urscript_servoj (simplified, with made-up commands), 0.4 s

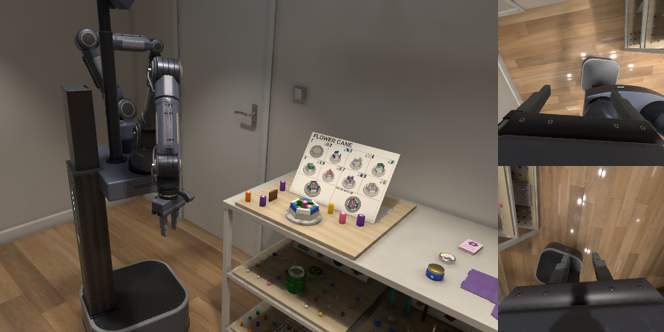R joints 98 19 -7 107 11 35 -49, -26 -577 117, -1 1 -100, -89 -46 1, 41. L joints 19 -19 21 112 -14 86 2, 269 267 400, 0 0 -100, 0 -100 0, 110. Torso joints 581. Base. Camera -440 -1626 776, 53 77 -36, 83 -55 4
right: servoj([1.7028, 0.3305, -0.1252, 1.8696, 0.1951, 0.6165, -0.8636])
right: rq_move(161)
left: servoj([0.3288, -0.3285, 0.3636, 1.9570, -0.2366, 1.4973, 0.0338])
left: rq_move(0)
set_torso([0.581])
set_base([0.000, 0.000, 0.0000])

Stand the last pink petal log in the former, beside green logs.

right: servoj([1.7025, 0.3296, -0.1256, 1.8702, 0.1945, 0.6169, -0.8631])
left: servoj([0.3292, -0.3280, 0.3631, 1.9569, -0.2375, 1.4971, 0.0332])
set_base([0.015, -0.108, 0.0027])
